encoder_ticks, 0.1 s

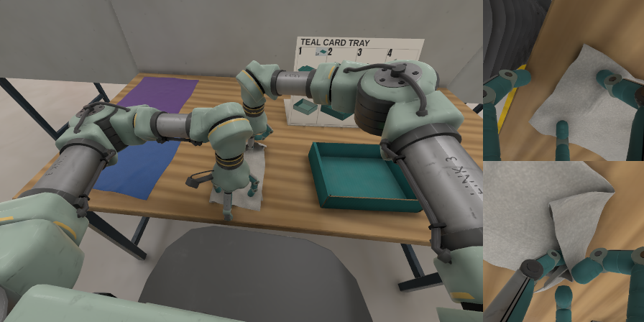R joints 99 -1 -111 65 -102 86 -142, 576 50 816, 8 1 -100, 100 1 8, 9, tips 0 0 147, 16 9 108, -17 10 109. L joints 79 27 -80 125 -135 122 116, 363 77 817, -5 -1 -100, 48 88 -3, 88, tips 0 52 146, 45 -26 147, -44 -28 147. Torso joints 246. Base. Head 9 49. Camera 103 13 1279, 65 10 -75, 15 -99 0
3172,2033,789,2788,885,3028,435,9,0,0,147,16,9,108,-17,10,109,2948,2353,1133,3470,515,3434,3373,88,0,52,146,45,-26,147,-44,-28,147,246,0,0,2048,2145,2602

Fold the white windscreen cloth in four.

3166,2024,787,2747,885,3021,409,10,0,0,146,16,9,109,-17,10,109,2942,2351,1126,3462,518,3432,3365,86,0,51,147,45,-26,147,-41,-27,147,246,0,0,2048,2147,2602
